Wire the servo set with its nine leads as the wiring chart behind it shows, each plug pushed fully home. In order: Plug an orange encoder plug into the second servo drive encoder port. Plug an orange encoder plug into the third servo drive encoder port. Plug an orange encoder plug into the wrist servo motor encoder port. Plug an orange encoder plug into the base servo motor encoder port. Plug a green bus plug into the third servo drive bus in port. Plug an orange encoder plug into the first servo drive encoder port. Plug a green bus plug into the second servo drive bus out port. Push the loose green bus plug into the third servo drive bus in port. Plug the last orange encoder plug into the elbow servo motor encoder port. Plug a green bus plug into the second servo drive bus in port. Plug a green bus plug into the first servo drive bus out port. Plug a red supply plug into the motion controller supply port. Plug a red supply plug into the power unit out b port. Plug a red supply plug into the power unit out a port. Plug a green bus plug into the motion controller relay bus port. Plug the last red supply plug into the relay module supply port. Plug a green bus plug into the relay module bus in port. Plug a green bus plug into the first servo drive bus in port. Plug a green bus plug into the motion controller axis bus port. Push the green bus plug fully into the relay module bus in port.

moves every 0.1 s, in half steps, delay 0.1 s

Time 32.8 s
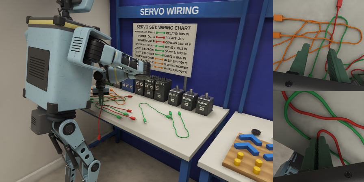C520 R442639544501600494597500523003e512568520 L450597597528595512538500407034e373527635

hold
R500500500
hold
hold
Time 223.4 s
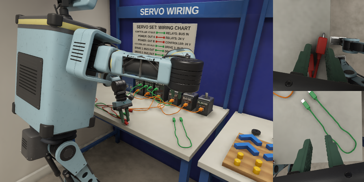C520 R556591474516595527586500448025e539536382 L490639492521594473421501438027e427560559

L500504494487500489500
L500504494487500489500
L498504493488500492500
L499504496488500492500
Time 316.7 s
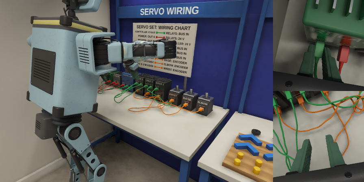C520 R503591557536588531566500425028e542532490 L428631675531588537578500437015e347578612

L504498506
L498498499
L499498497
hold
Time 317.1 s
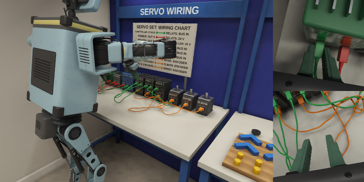C520 R503591558536588531566500425028e542532490 L428631675531587538578500437015e346578612

hold
L501498498500500500514
L501498498500500500510
hold
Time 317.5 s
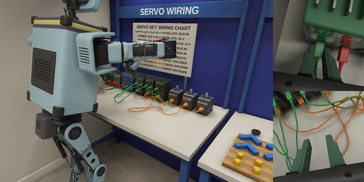C520 R503591558536588531566500425028e542532490 L428631675531587538578500437020e346578612

hold
R500500500500500500540 L497488497
R500500500500500500540 L494462492
R500500500500500500540 L504440476
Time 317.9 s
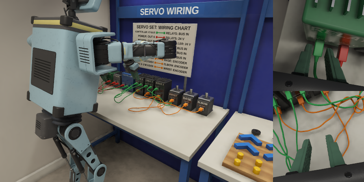C520 R503591558536588531566500425030e542532490 L428630674531587538578500437025e345578612

R500500500500500500540 L523428449500502500500
R500500500500500500540 L534428423500504500503
R500500500500500500536 L534438404500506500500
L529450392497510501500e499496504
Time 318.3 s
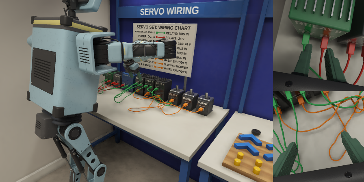C520 R503591558536588531566500425088e542532490 L432615664532587538577500436028e343575613

L527458385497512501500e505498504
L526462382499512502500
L525462384497512501500
L521468397497512501500
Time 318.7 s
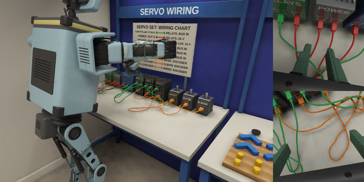C520 R503591558536588531566500425109e542532490 L438605639534587536572500430028e344575614

L515476421499510502500
L510486451
L504494480
hold
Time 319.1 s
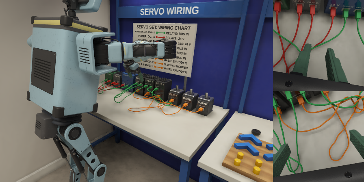C520 R503591558536588531566500425109e542532490 L441599622536587533567501426028e349577614

hold
hold
hold
L502500501500500500540
L500500500500500500540
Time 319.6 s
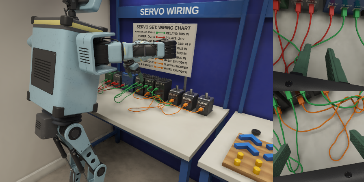C520 R503591558536588531566500425109e542532490 L441599622536587533567500426028e349577614

L500500500500500500540
L500500500500500500540
L500500500500500500540
L500500500500500500536
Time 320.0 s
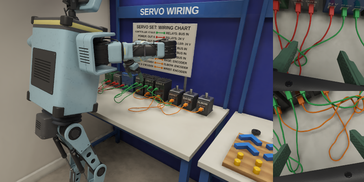C520 R503591558536588531566500425109e542532490 L441599622536587533567500426081e350578614

hold
hold
hold
hold
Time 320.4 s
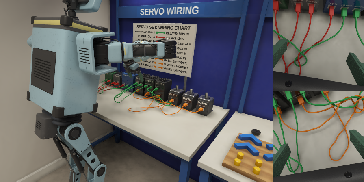C520 R503591558536588531566500425109e542532490 L441599622536587533567500426109e350578614

hold
hold
hold
hold
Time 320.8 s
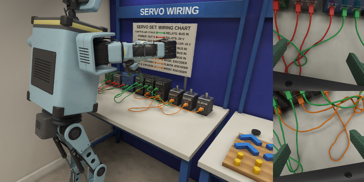C520 R503591558536588531566500425109e542532490 L441599622536587533567500426109e350578614

hold
hold
hold
hold
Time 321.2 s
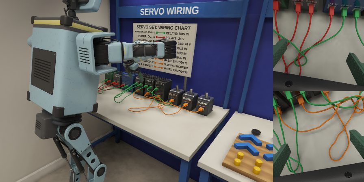C520 R503591558536588531566500425109e542532490 L441599622536587533567500426109e350578614

done
